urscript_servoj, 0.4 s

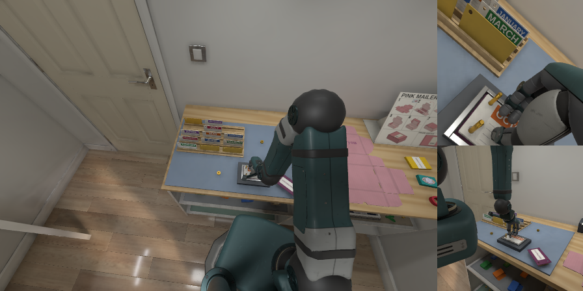R joints -29 49 135 -40 8, 411 216 54, -4 8 -100, 92 38 0, 16, tips 15 31 124, 21 62 125, 4 63 126. Torso joints 756. Base. Head 26 57. Camera 3 204 875, 48 24 -84, 44 -90 0
servoj([-0.5031, 0.8473, 2.3513, -0.7029, 0.1391])
rq_move(212)
set_thumb([0.015, 0.031, 0.124])
set_index([0.021, 0.062, 0.125])
set_middle([0.004, 0.063, 0.126])
set_torso([0.756])
set_base([0.000, 0.000, 0.0000])
set_head([0.4562, 1.0006])

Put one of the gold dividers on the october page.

servoj([-0.5050, 0.7920, 2.3748, -0.6723, 0.1408])
rq_move(213)
set_base([0.000, 0.000, -0.0003])
set_head([0.4542, 1.0004])
